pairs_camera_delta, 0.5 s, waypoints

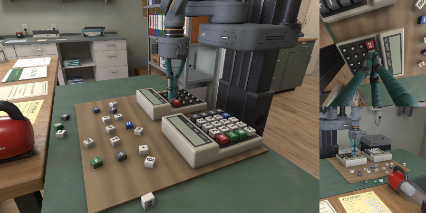R 44 -42 703, 0 91 42, -60 33 -72, 2. Camera 328, 0 -90 -43

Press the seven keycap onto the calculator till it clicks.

position x=+1 y=-12 z=-9 rotation rx=+0.0 ry=-1.4 rz=-0.7 grip=+31
